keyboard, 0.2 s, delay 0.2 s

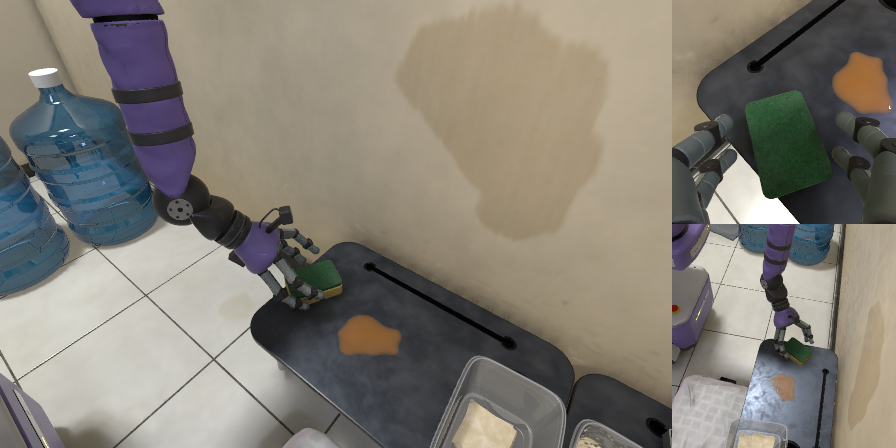R -54 475 429, 68 73 8, 11 0 -99, 93, tips 18 -54 147, 18 55 147, -18 55 147, -18 -55 147. Camera 749, 0 64 77, 100 1 0

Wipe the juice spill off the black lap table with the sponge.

> x30 index 0 -8 0 middle 0 -8 0 ring 0 8 0
